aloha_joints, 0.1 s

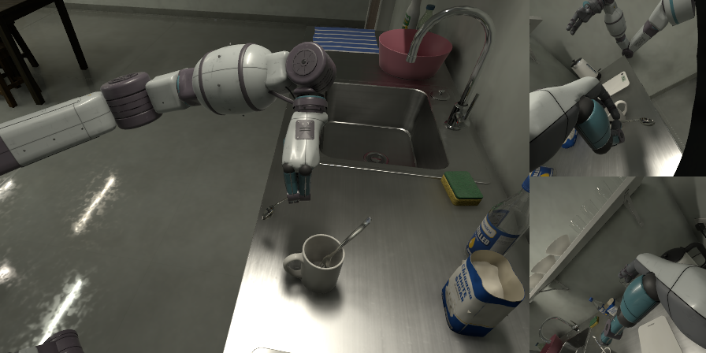R joints 30 63 77 141 -110 91 -73, 449 -518 368, 88 40 -24, 42 -91 3, 119, tips 21 -14 152, 30 130 154, 6 130 155. L joints 128 6 -71 61 124 -92 -68, 749 -194 135, -7 -11 -99, 63 77 -13, 0, tips 24 -44 134, 28 -66 136, 9 -55 89. Torso joints 286. Camera 427 -552 637, 41 60 -68, 82 -57 0
[2.228, 0.102, -1.233, 1.063, 2.165, -1.605, -1.179, 0.00, 0.024, -0.044, 0.134, 0.028, -0.066, 0.136, 0.009, -0.055, 0.089, 0.518, 1.098, 1.339, 2.459, -1.928, 1.584, -1.266, 1.00, 0.021, -0.014, 0.152, 0.030, 0.130, 0.154, 0.006, 0.130, 0.155, 0.286]

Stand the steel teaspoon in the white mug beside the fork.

[2.279, 0.102, -1.206, 1.112, 2.133, -1.522, -1.174, 0.00, 0.024, -0.046, 0.133, 0.028, -0.063, 0.135, 0.009, -0.055, 0.088, 0.520, 1.102, 1.341, 2.456, -1.926, 1.585, -1.265, 1.00, 0.021, -0.014, 0.152, 0.030, 0.130, 0.154, 0.006, 0.130, 0.155, 0.285]
